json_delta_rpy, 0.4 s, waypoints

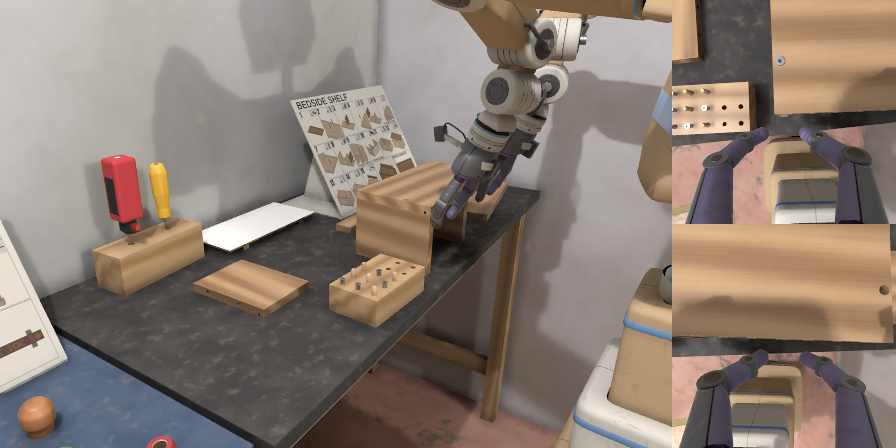R 394 -98 120, 38 0 -92, 0 -100 0, 35, tips 0 -26 146, 0 26 146. L 392 83 119, 38 0 -93, 0 -100 0, 35, tips 0 26 146, 0 -25 147. Base. Camera 18 873 430, 57 -74 -36, -79 -62 0

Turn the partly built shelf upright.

{"right": {"position": {"x": 27.7, "y": 0.1, "z": -66.0}, "rotation": {"roll": -0.3, "pitch": -9.4, "yaw": -0.1}, "thumb": {"thumb_x": 0.0, "thumb_y": -0.1, "thumb_z": 0.0}, "index": {"index_x": 0.0, "index_y": -0.1, "index_z": -0.2}}, "left": {"position": {"x": 28.2, "y": -0.4, "z": -66.9}, "rotation": {"roll": 0.0, "pitch": -9.4, "yaw": 0.1}, "thumb": {"thumb_x": 0.0, "thumb_y": 0.1, "thumb_z": 0.0}, "index": {"index_x": 0.0, "index_y": -1.1, "index_z": 0.2}}, "base": {"forward": -0.2, "left": -0.2, "turn_left": 0.0}}
